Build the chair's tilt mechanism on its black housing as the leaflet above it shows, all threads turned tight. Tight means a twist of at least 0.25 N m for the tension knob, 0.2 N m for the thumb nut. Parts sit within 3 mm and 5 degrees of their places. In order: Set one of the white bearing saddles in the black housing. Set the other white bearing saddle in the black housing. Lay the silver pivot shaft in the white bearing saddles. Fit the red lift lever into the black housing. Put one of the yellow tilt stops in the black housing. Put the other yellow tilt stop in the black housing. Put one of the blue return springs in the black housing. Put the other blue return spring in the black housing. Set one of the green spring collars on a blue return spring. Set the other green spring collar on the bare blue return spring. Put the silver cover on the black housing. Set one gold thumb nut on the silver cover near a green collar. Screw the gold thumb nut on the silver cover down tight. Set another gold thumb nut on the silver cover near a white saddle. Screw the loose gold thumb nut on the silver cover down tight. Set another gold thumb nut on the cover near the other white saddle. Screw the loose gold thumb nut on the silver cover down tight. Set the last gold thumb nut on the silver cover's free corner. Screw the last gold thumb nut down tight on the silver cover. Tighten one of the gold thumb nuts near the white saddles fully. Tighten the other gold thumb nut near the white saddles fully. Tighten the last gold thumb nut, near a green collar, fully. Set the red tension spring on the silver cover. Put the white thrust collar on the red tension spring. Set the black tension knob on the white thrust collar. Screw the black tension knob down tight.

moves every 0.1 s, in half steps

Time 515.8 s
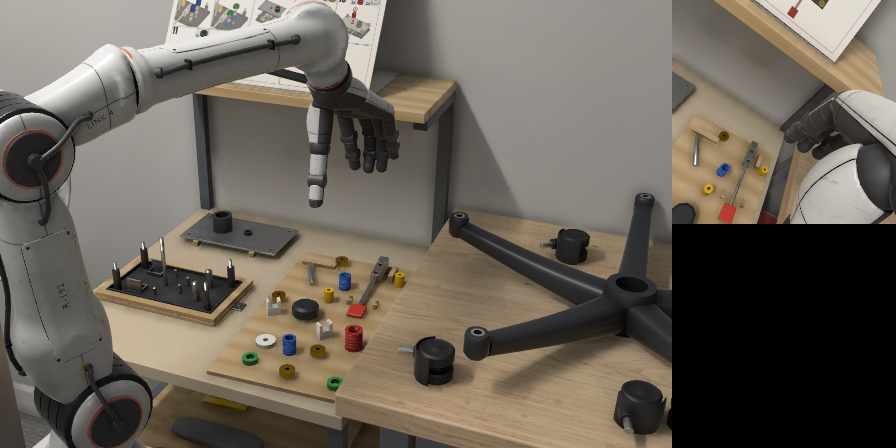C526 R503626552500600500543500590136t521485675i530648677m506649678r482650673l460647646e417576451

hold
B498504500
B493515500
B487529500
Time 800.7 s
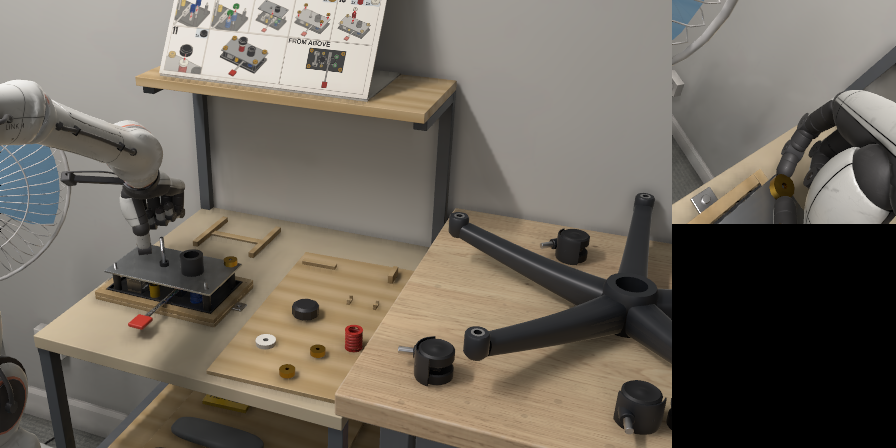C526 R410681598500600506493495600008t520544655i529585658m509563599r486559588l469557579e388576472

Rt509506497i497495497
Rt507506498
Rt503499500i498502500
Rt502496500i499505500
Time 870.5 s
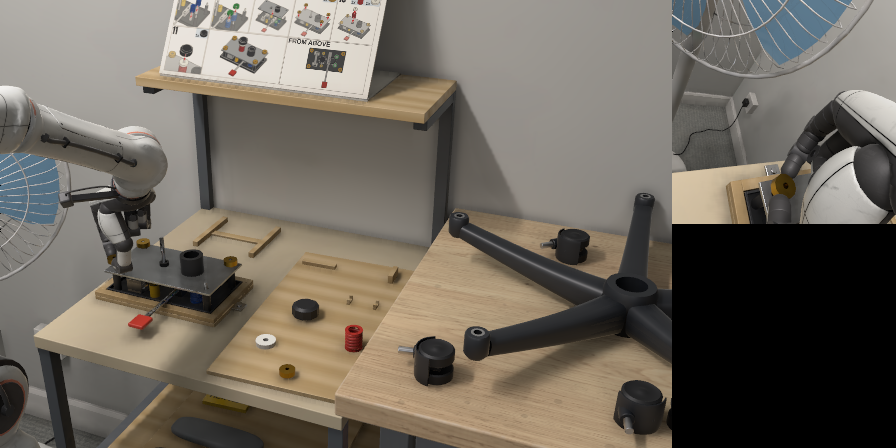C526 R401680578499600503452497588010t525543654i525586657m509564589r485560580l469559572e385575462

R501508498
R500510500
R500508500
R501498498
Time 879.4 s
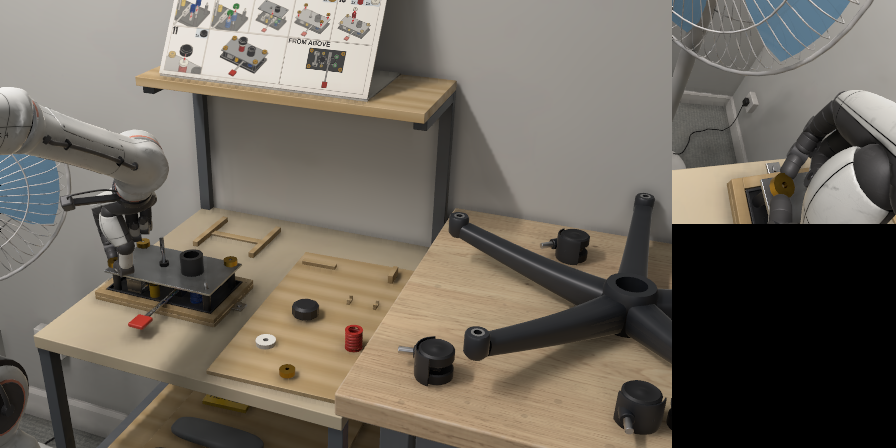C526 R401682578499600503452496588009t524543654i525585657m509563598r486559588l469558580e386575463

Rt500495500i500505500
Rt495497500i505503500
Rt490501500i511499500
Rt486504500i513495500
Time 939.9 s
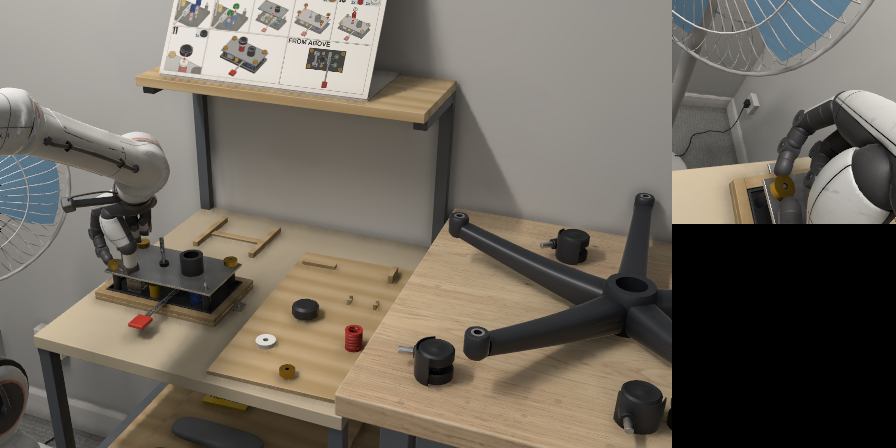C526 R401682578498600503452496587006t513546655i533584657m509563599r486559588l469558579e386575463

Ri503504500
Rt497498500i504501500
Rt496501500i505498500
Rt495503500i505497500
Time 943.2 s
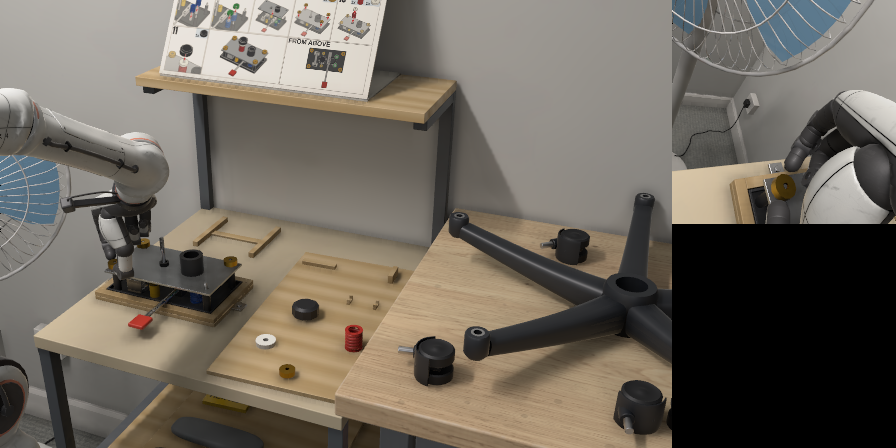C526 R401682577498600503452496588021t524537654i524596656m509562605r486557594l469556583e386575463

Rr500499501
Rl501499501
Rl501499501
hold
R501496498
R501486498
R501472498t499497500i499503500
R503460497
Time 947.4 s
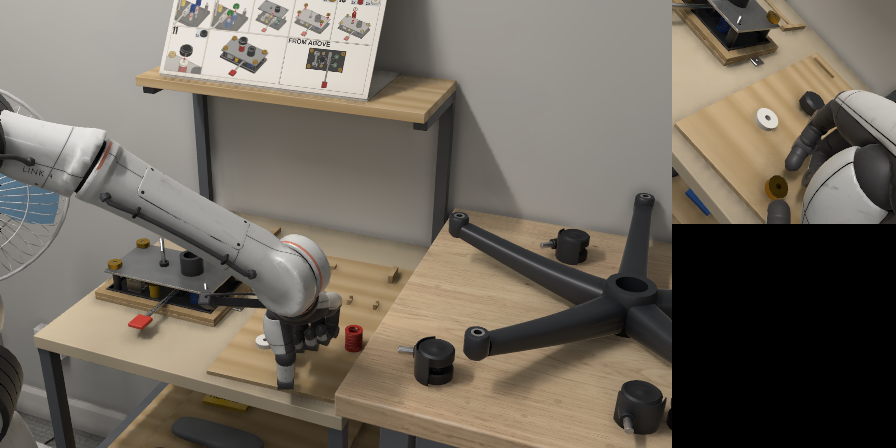C526 R484691512500600503505497600020t524539654i524597656m509562604r486557592l470555584e399576462

R499522504m500500495r500500496l501501496
R500516500t500497501i500500501m500500503r500500503l500500502
R500510500t500496501r500500503l500500503
R497506500m500500503r500500503
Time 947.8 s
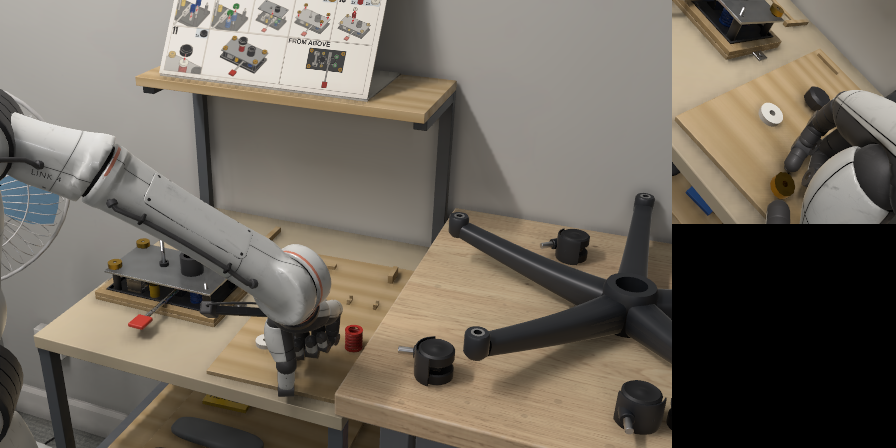C526 R484694512500600504505496600020t524537655i524596657m509562605r486557593l470556584e401577462

Rm500500501l500500501
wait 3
R500500500
hold
R500502500
Rt500504500i500497499
Rt500506501i500495500
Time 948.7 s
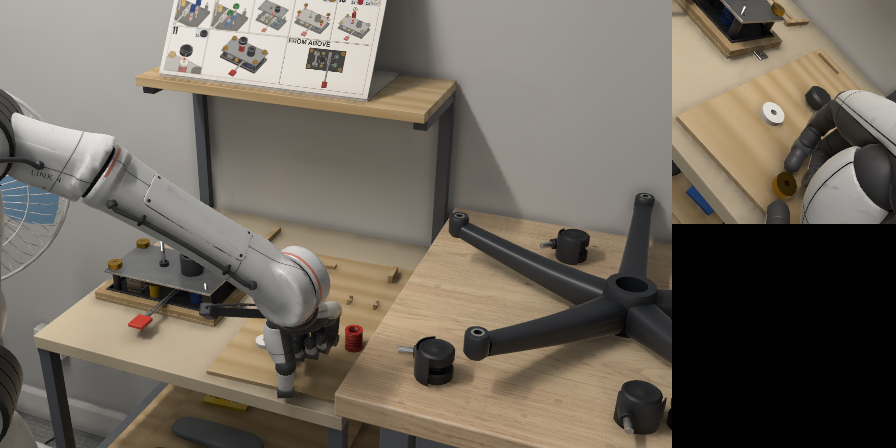C526 R484695512500600504505496600019t524538654i524595656m509561605r486557593l469556584e401577462

Rt500505500
Ri500495500
Ri501495500
Rt500502500i501495500
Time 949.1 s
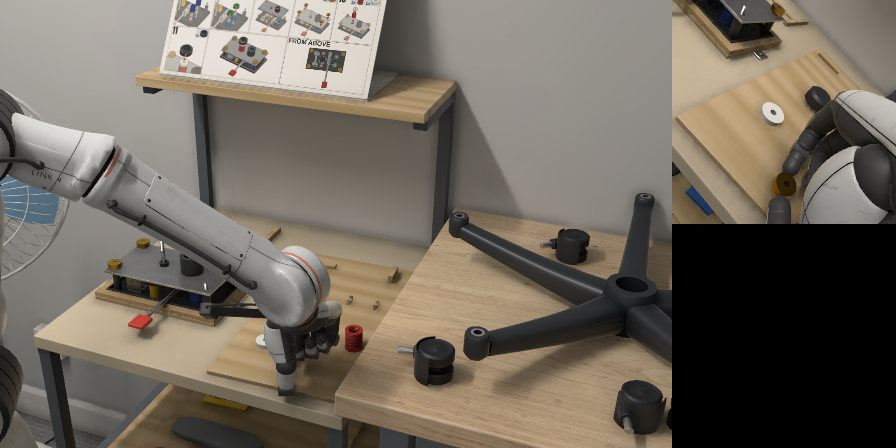C526 R484695513500600504505496600012t524542654i525590657m509561605r486557593l469556584e401577462

R498502499t500502500i500495500
Rt500503500i500495500
Rt500504500i500494500
Rt501500500
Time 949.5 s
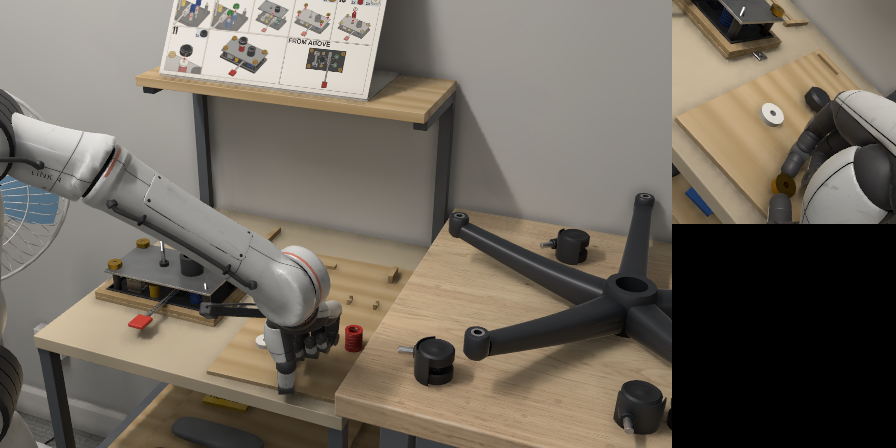C526 R484695513500600504505496600009t524544655i525587658m509561605r486557593l469556584e401577462

Rt500500499i500497498
Rt500503498i501496497m500500496r500501497l501500497
R498502499r500500496l501501496
Rt501505499i501496499m500500495r500500496
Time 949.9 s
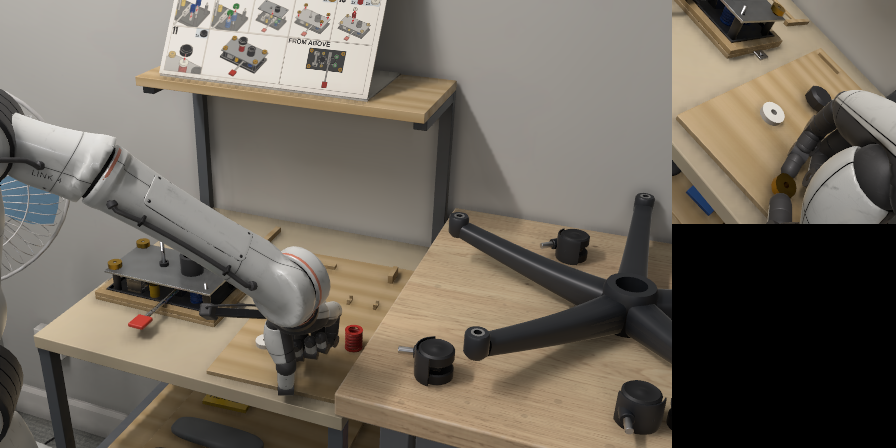C526 R484695512500600504505496600008t524544654i525586656m509561601r486557590l470556581e401577462

R500498500m500500495r500500496l501501496
Rr500500496
Rt500504499m500500496r500501496l501501497
R500498500m500500496r500501496l500501497
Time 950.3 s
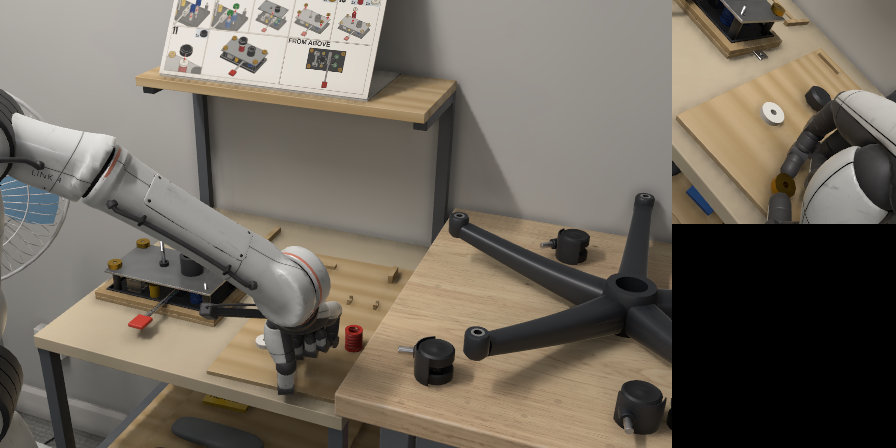C526 R484695512500600504505496600008t525545654i526586657m509562596r486557585l470558577e401577462

R498490499
R496482502m500500496r499501496l500501497
R487480515500506500500
R472484532500512500500m500501497r499501497l500501497
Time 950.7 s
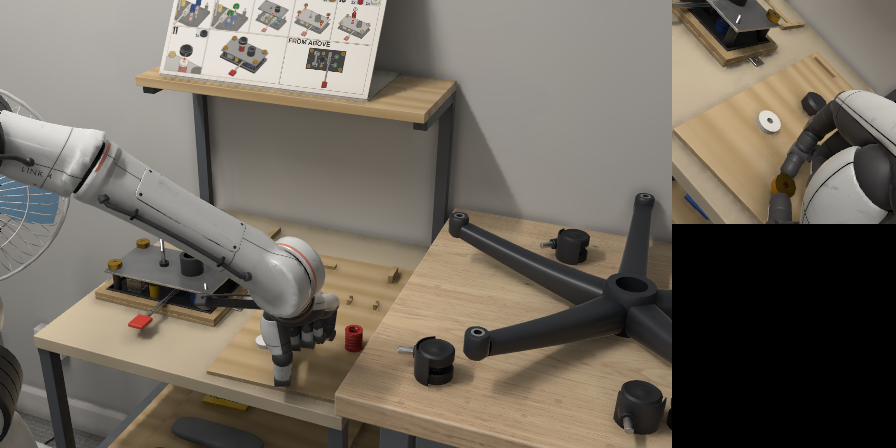C526 R482692515500600504508496600008t524545654i526586657m509562591r486558581l469559574e398576462

R453480554500526500500
R440474572500540500500m500502498r500502499
R443476565500542500500
R457482550501536498500
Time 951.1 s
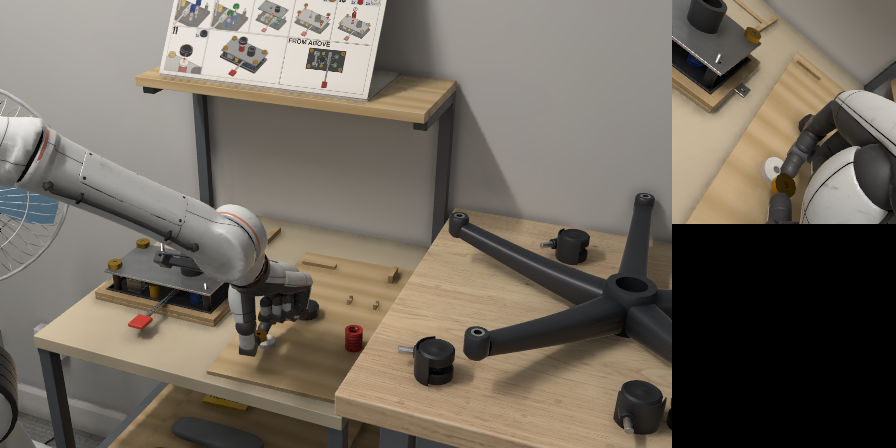C526 R471687528501600503535497594009t524545654i526586657m509564589r486560580l469559572e382575459

R463484542501532498500
R464484541501530498500
R467486538501526498500
R472488532502522501500
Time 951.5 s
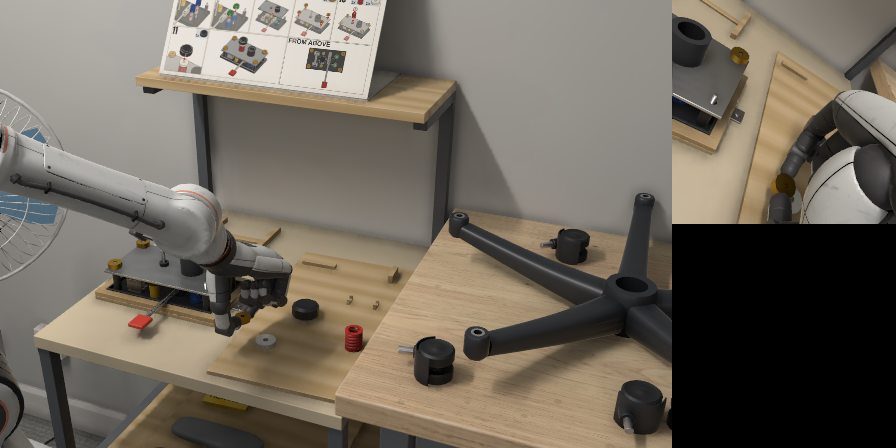C526 R464684536502600502554497584009t524545654i526586657m509564589r486560580l469559572e373576452

R476490527502520501500
R479490524500520500500
R478490526501518498500
R476490527501518498500
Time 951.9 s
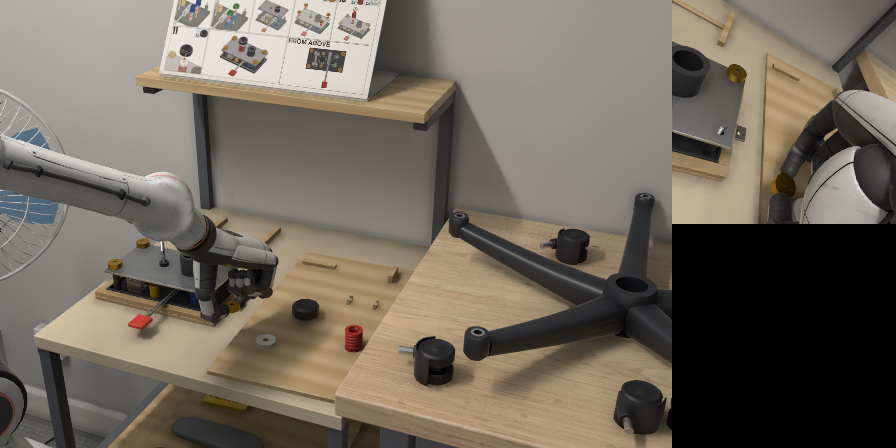C526 R459682542503600503565496576009t524545654i526586657m509564589r486560580l469559572e371577448

R476490527500520500500
R476488530502520501500
R474488533502520501500
R473488534500520500500
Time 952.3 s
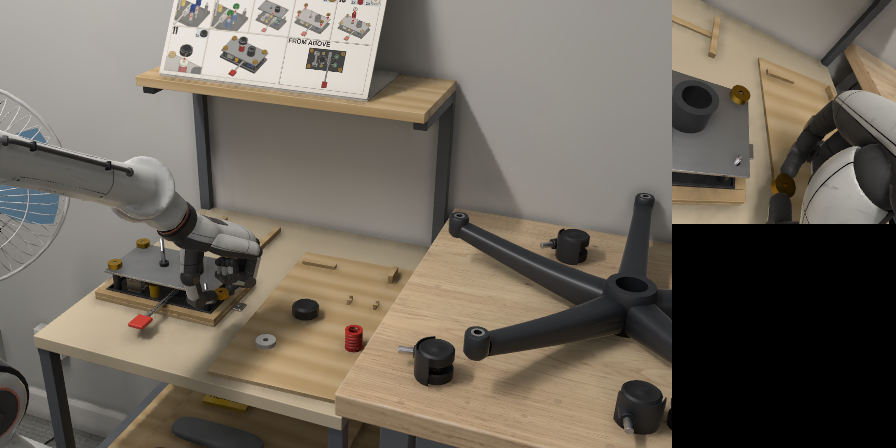C526 R453680549503600503576496565009t524545654i526586657m509564589r486560580l469559572e373577445

R471488536500520500500
R474488533500516500500
R478488528500512500500
R486494519500508500500
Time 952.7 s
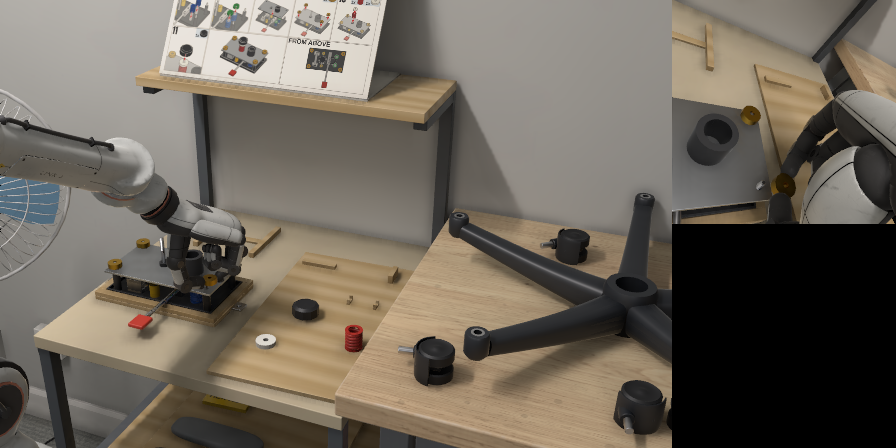C526 R448678556504600502583495556009t524545654i526586657m509564589r486560580l469559572e377576446

hold
hold
R500498497
hold
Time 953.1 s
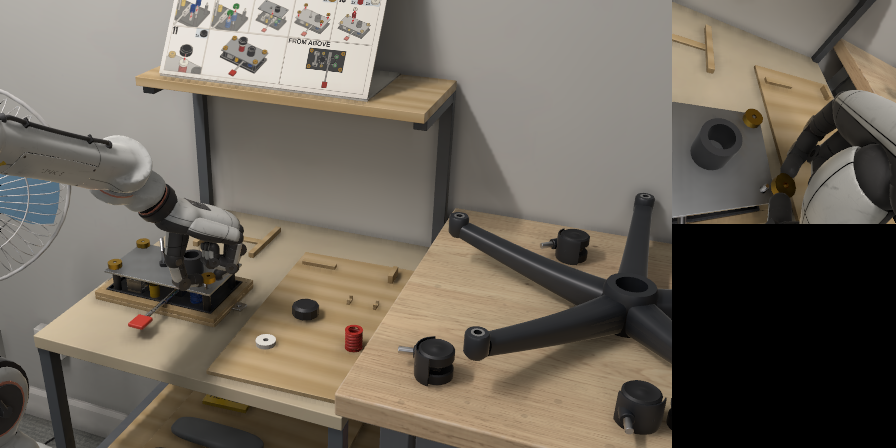C526 R447677556504600502583495556009t524545654i526586657m509564589r486560580l469559572e377576446

R500500500
R497502503
R495502506
R495500506
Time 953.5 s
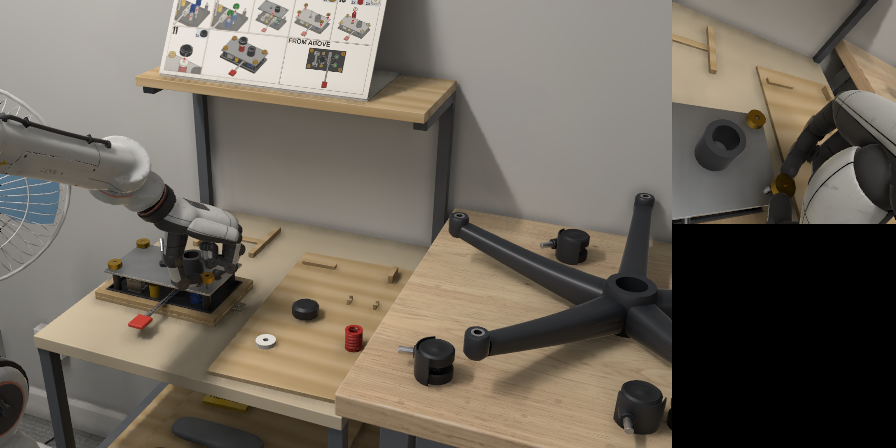C526 R447678557504600502583495556009t524545654i526586657m509564589r486560580l469559572e378576446

R495500506
R495502506
R495502506
R497504503
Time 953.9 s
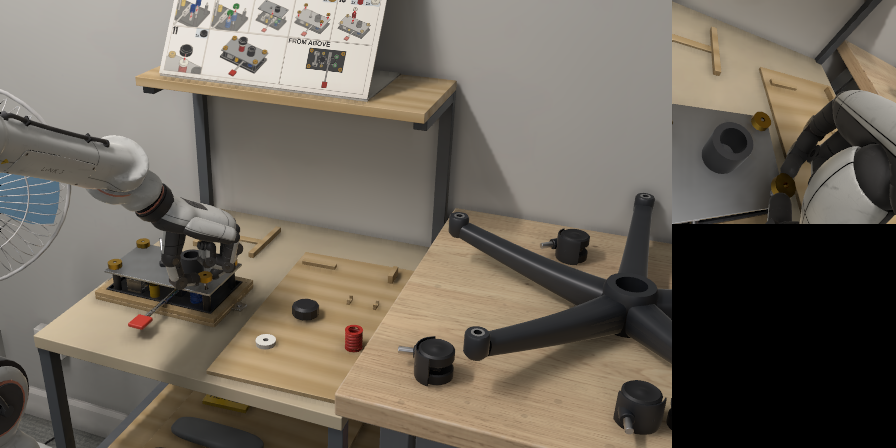C526 R445678559504600502583495556009t524545654i526586657m509564589r486560580l469559572e378576447

R498508499
R500510497
R501510498
R501510498
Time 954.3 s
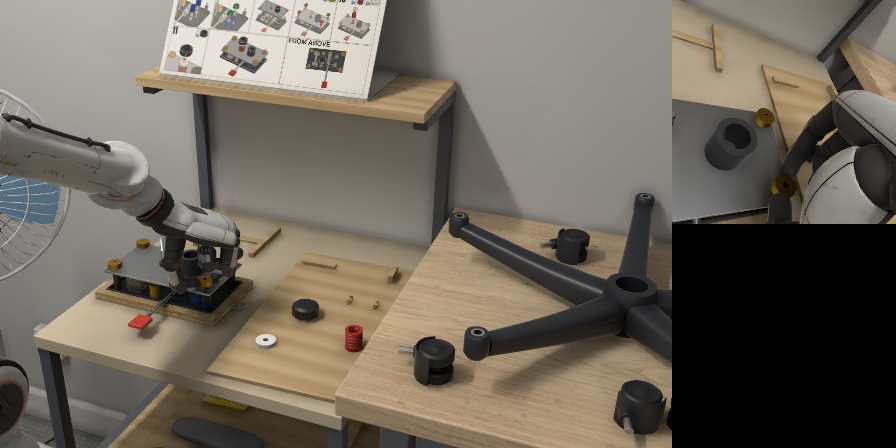C526 R445681559504600502583496556009t524545654i526586657m509564589r486560580l469559572e379576448

R500508500
hold
R501498498
hold
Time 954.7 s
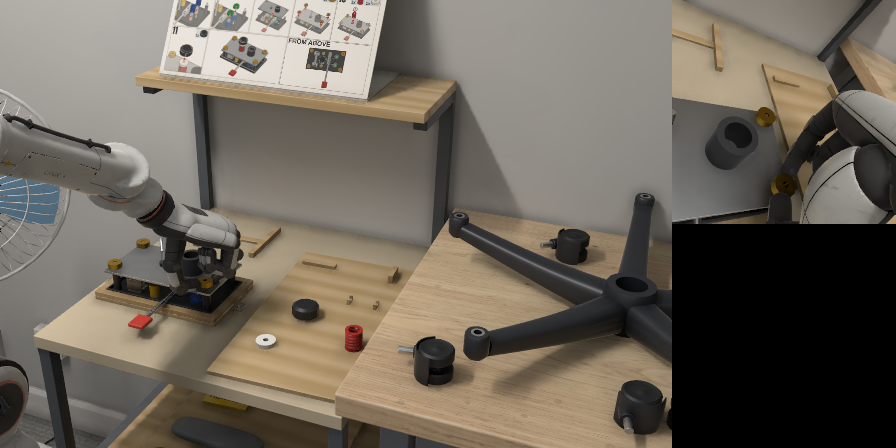C526 R445681559504600502583496556009t525545654i526586657m509564589r486560580l469559572e379576449

hold
R498500499
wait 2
Rt501505498m500500501r500500501l500500501
Rt500498500i500502500m500500502r500499502l500499502
Rt499495500i500505500m500499504r500499503l501499503
Rt496496500i504504500m500499504r500499503
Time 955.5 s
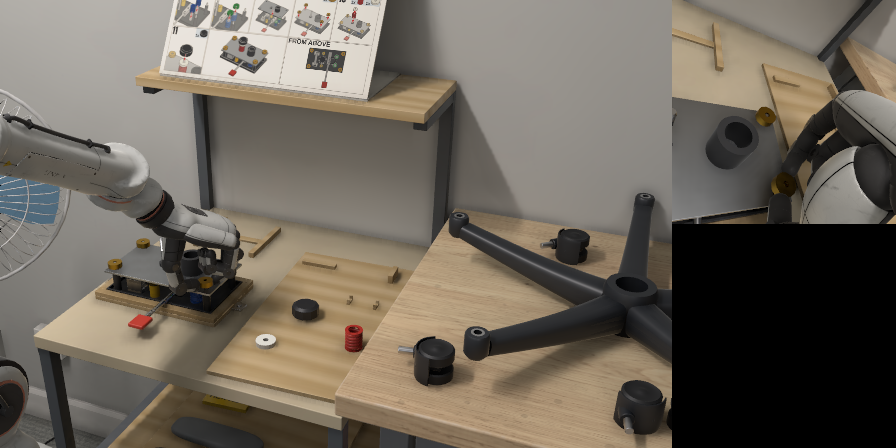C526 R445681559504600502583496556012t524543654i525589657m509563591r486559582l469559574e379576448

Rt491499500i509500500m500500503r500500503l501500502
Rt487504500i513496500m500500503r500500503l500500502
Rt487506500i511494500
Rt494506500i505494500m500500502l501499502
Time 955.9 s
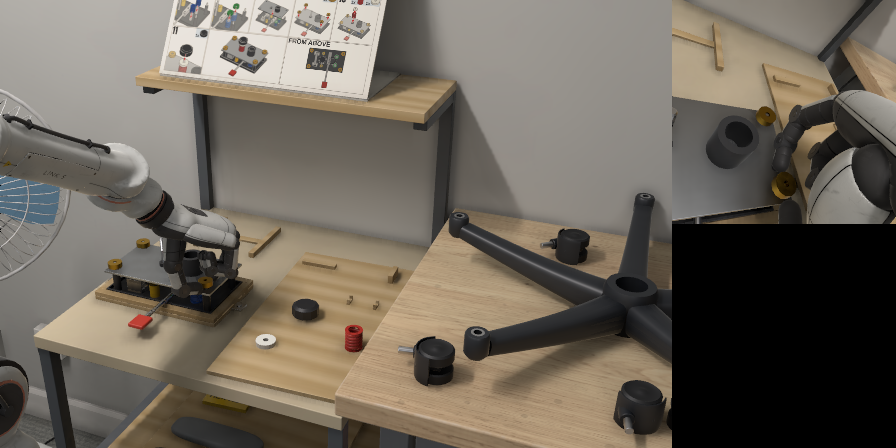C526 R445681559504600502583496556009t510545654i539586657m509563595r486559586l469558577e379576448

Rt501507500i499494499r500499501
Rt505508499i496493498m500500501r500499502
Rt506506499i496494498m500500501
Ri496495498m500500501
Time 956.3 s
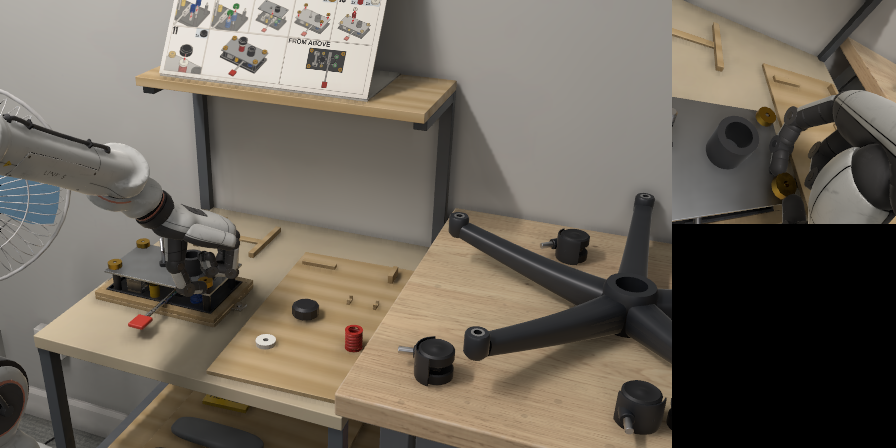C526 R445681559504600502583496556000t511551654i539581657m509563597r486558587l470557578e379576448

Rt506502499i496496498m500500501l500500501
Rt507502498i495497497
Rt508502498i494497498m500500501
Rt508502498i493497498
